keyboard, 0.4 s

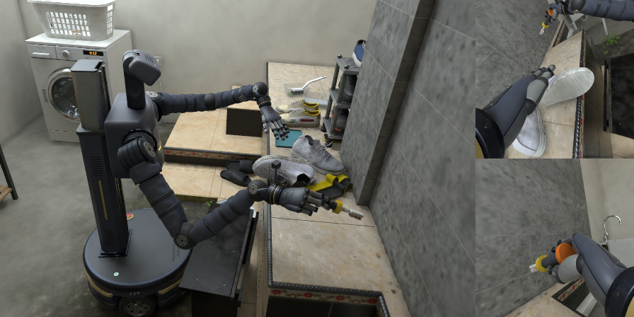R 309 672 841, 94 31 -12, 14 -70 -70, 11, tips 15 33 123, 24 64 126, 6 54 124, -10 43 56, -22 41 51. L 183 747 1405, 8 98 -18, -42 20 88, 30, tips 56 -104 74, 27 -144 97, 4 -153 102, -18 -145 97, -40 -123 85. Base. Camera 1564, 3 53 85, 100 -6 0

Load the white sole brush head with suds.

R> x11 B -8 0 2.2
